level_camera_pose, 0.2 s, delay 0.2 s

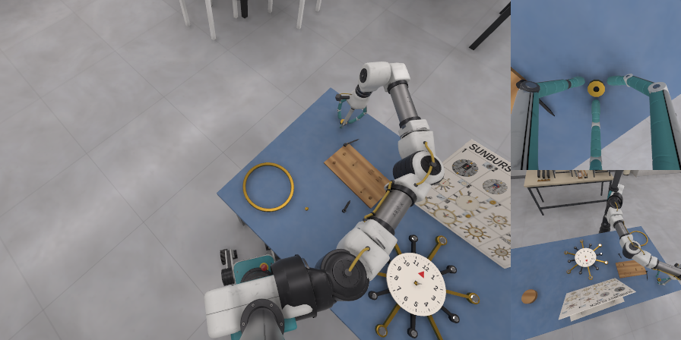R 401 923 590, 0 100 0, 51 0 86, 43, tips 0 -28 199, 25 14 199, -24 14 199. Base. Camera 1754, 0 93 36, 100 1 0
R600731398500600500551500586043t500500500i500500500m500500500 B500500500

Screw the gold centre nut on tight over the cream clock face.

R600731398500600500551500586029t500509500i494497500m506497500
